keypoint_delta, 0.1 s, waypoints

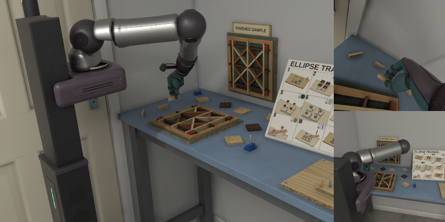R -9 547 1662, -2 100 6, -42 -6 91, 3, tips 15 37 124, 24 55 126, 6 55 125, -10 42 56, -22 41 52. Base. Camera 1508, -3 35 94, 100 8 0

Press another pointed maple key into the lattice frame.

R491501420496500502511501497t502516495i498492497m499492496r500502499l500500500 B500500500
